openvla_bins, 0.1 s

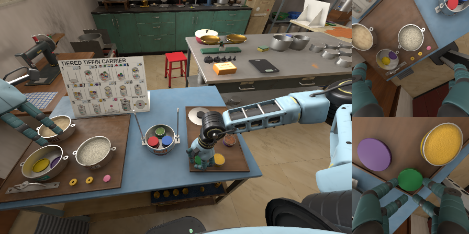R 89 184 563, -11 72 69, 60 60 -54, 44, tips 19 -30 131, 19 30 131, -19 12 128, -19 -12 127. L -380 24 364, 0 67 75, 88 35 -31, 112, tips 19 86 119, 19 -87 118, -19 -85 119, -19 86 119. Base. Head -15 48. Camera 582, 0 -67 -75

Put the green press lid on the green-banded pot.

128 120 120 128 125 124 67 128 128 128 128 128 128 128 128 128 128 128 128 128 128 128 128 128 128 255 128 128 128 128 128 128 128 128 128 128 128 128 128 128 128 128 128
